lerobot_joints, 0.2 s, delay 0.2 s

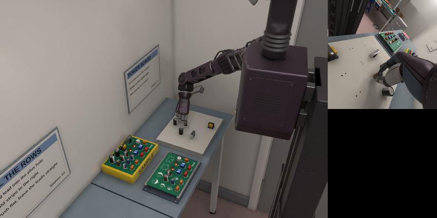R joints 38 52 -68 44 120 -71 -126, 386 -363 853, 0 0 -100, -13 99 0, 4, tips 12 27 104, 13 50 105, 6 38 53, -8 35 48, -18 34 44. Torso joints 838. Base. Camera 63 790 1792, 29 -76 -59, -94 -33 -3
{"j1.pos": 38.2, "j2.pos": 51.5, "j3.pos": -68.2, "j4.pos": 44.5, "j5.pos": 119.9, "j6.pos": -71.2, "j7.pos": -125.9, "grip.pos": 5, "thumb_x.pos": 12.3, "thumb_y.pos": 27.1, "thumb_z.pos": 104.3, "index_x.pos": 13.5, "index_y.pos": 50.4, "index_z.pos": 105.4, "middle_x.pos": 5.7, "middle_y.pos": 37.7, "middle_z.pos": 52.6, "ring_x.pos": -8.4, "ring_y.pos": 35.0, "ring_z.pos": 47.9, "little_x.pos": -18.0, "little_y.pos": 34.3, "little_z.pos": 43.6, "t1.pos": 838.4, "forward.pos": 0.0, "left.pos": 0.0, "turn_left.pos": 0.0}

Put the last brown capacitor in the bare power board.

{"j1.pos": 38.0, "j2.pos": 60.9, "j3.pos": -70.7, "j4.pos": 64.1, "j5.pos": 122.1, "j6.pos": -61.9, "j7.pos": -111.4, "grip.pos": 0, "thumb_x.pos": 14.2, "thumb_y.pos": 39.9, "thumb_z.pos": 100.3, "index_x.pos": 15.2, "index_y.pos": 38.4, "index_z.pos": 101.4, "middle_x.pos": 5.7, "middle_y.pos": 37.7, "middle_z.pos": 52.4, "ring_x.pos": -8.5, "ring_y.pos": 35.2, "ring_z.pos": 47.5, "little_x.pos": -17.7, "little_y.pos": 34.3, "little_z.pos": 43.6, "t1.pos": 838.9, "forward.pos": 0.0, "left.pos": 0.0, "turn_left.pos": 0.0}
